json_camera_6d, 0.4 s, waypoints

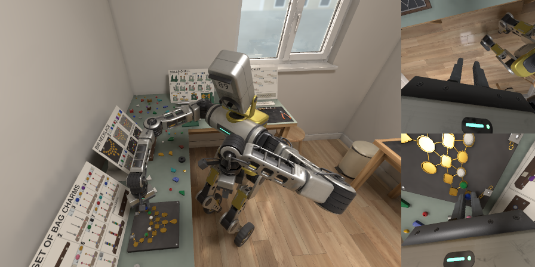R -266 356 888, 1 78 63, -83 36 -43, 14. L 91 201 642, 1 77 63, 33 -60 73, 24. Base. Camera 877, -1 -78 -63
{"right": {"position": [-0.266, 0.356, 0.888], "rotation": [0.564, 0.513, -0.647, -0.826, 0.360, -0.434], "gripper": 0.014}, "left": {"position": [0.091, 0.201, 0.642], "rotation": [-0.945, -0.202, 0.258, 0.327, -0.600, 0.730], "gripper": 0.024}, "base": [0.000, 0.000, 0.000]}

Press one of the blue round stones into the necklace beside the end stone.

{"right": {"position": [-0.266, 0.368, 0.896], "rotation": [0.564, 0.512, -0.648, -0.826, 0.360, -0.435], "gripper": 0.000}, "left": {"position": [0.090, 0.201, 0.642], "rotation": [-0.945, -0.202, 0.258, 0.327, -0.600, 0.730], "gripper": 0.024}, "base": [0.000, 0.000, 0.000]}
